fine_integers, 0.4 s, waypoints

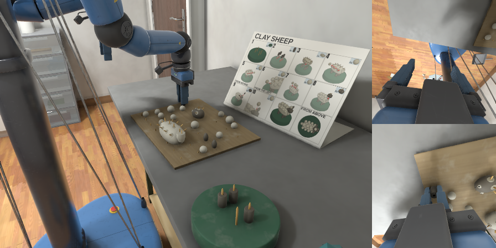R 420 22 31, 0 0 -100, 9 -100 0, 18. L 177 216 201, -7 0 -100, 0 -100 0, 94. Base. Camera 59 -916 454, 32 82 -47, 92 -38 -4
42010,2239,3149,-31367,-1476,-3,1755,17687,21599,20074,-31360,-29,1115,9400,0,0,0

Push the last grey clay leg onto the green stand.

41194,-1264,6788,-31365,-1340,-23,0,17698,21607,20069,-31360,-29,1115,9400,2,4,0
